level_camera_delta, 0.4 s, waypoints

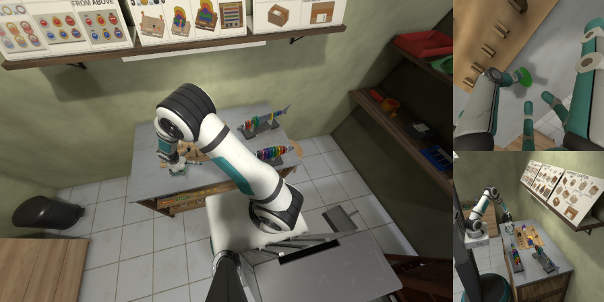R -269 837 372, -1 100 9, -6 9 -99, 51, tips 0 -34 147, 113 -37 129, 20 27 147, -20 27 147, -113 -37 129. Base. Head -14 59. Camera 896, 0 86 51, 100 0 0

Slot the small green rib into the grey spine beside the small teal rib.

R493525512490511499501t500500500i500500500m500501500r500500500l500500500 B500500500
